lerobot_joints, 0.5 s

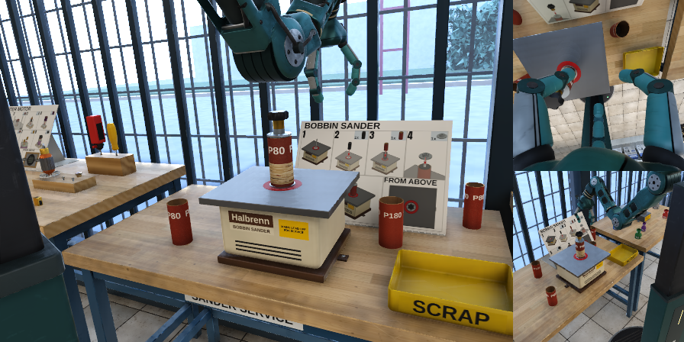R joints -9 34 97 32 -105 132, 555 123 1098, 6 -6 -100, -33 -94 3, 75, tips 0 -49 153, 38 22 153, -38 22 153. Torso joints 812. Base. Camera -119 -387 1168, 64 72 -27, 73 -68 -8
{"j1.pos": -9.1, "j2.pos": 34.5, "j3.pos": 96.6, "j4.pos": 32.2, "j5.pos": -104.8, "j6.pos": 132.3, "grip.pos": 51, "thumb_x.pos": 0.0, "thumb_y.pos": -48.8, "thumb_z.pos": 152.9, "index_x.pos": 38.3, "index_y.pos": 22.1, "index_z.pos": 152.9, "middle_x.pos": -38.1, "middle_y.pos": 22.0, "middle_z.pos": 152.9, "t1.pos": 812.0, "forward.pos": 0.0, "left.pos": 0.0, "turn_left.pos": 0.0}

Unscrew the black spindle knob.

{"j1.pos": -19.6, "j2.pos": 32.4, "j3.pos": 105.7, "j4.pos": 29.6, "j5.pos": -106.8, "j6.pos": 147.8, "grip.pos": 48, "thumb_x.pos": 0.0, "thumb_y.pos": -43.3, "thumb_z.pos": 152.5, "index_x.pos": 37.3, "index_y.pos": 22.1, "index_z.pos": 152.9, "middle_x.pos": -37.1, "middle_y.pos": 22.0, "middle_z.pos": 152.9, "t1.pos": 812.0, "forward.pos": -0.2, "left.pos": 0.0, "turn_left.pos": 0.0}
